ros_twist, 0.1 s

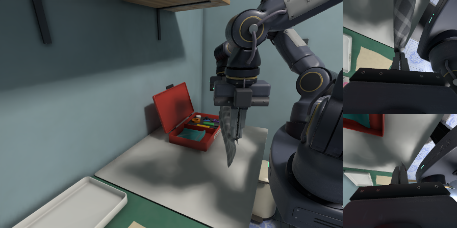R 352 -46 206, -14 42 -90, -94 -33 0, 2. L 260 206 243, 0 0 -100, -94 -34 0, 3. Base. Camera 190 631 451, 47 -81 -36, -87 -49 -4

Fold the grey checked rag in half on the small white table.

right_twist: {linear: {x: 0.000, y: 0.000, z: 0.000}, angular: {x: -0.01, y: -0.02, z: 0.03}}
right_gripper: {position: 0.000}
left_twist: {linear: {x: -0.003, y: 0.000, z: -0.007}, angular: {x: 0.00, y: 0.00, z: 0.00}}
left_gripper: {position: 0.005}
cmd_vel: {linear: {x: 0.000, y: 0.000}, angular: {z: 0.00}}
